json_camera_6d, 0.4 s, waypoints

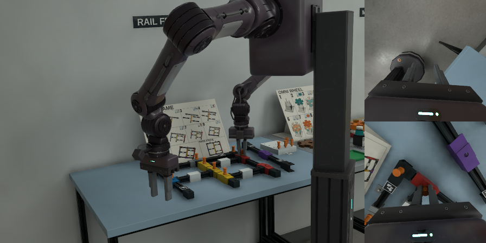R 278 145 1890, 6 98 21, 94 2 -34, 15. L -61 210 1181, 5 98 21, -78 -9 62, 44. Base. Camera 602, -6 -98 -21
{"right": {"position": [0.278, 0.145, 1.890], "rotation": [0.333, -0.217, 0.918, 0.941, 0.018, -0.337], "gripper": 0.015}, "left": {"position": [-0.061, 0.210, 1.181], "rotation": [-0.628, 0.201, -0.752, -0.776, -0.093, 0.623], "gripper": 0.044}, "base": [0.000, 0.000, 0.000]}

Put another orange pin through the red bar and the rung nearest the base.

{"right": {"position": [0.278, 0.147, 1.891], "rotation": [0.333, -0.217, 0.918, 0.941, 0.016, -0.338], "gripper": 0.025}, "left": {"position": [-0.061, 0.210, 1.181], "rotation": [-0.628, 0.200, -0.752, -0.776, -0.093, 0.624], "gripper": 0.044}, "base": [0.000, 0.000, 0.000]}
